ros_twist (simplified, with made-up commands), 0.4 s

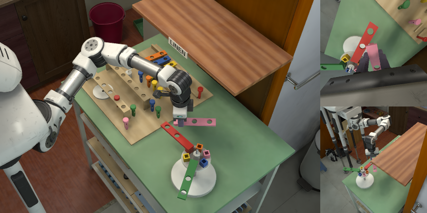R 703 -210 227, 10 1 -99, 66 75 8, 28. Camera 84 -879 1411, 39 50 -77, 80 -61 1

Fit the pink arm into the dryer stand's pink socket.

twist: {linear: {x: 0.045, y: -0.256, z: 0.003}, angular: {x: -0.03, y: 0.19, z: 0.44}}
gripper: {position: 0.000}
